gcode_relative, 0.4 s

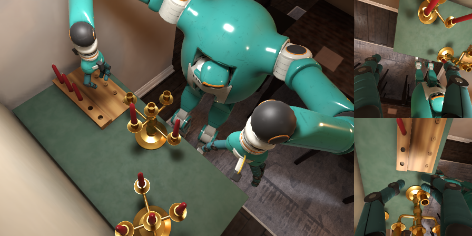R 395 -347 253, -2 0 -100, -100 -1 2, 33, tips 0 -26 145, 12 24 146, -12 25 146. L 489 208 442, 0 0 -100, 0 -100 0, 126, tips 0 75 145, 12 -74 147, -12 -74 147. Base. Camera 746 138 1014, -44 -17 -88, -52 85 10

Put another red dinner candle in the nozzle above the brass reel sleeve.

T1 G91 G1 X17.1 Y-80.2 Z-34.6 A0.3 B-0.6 C-9.7 S33.3
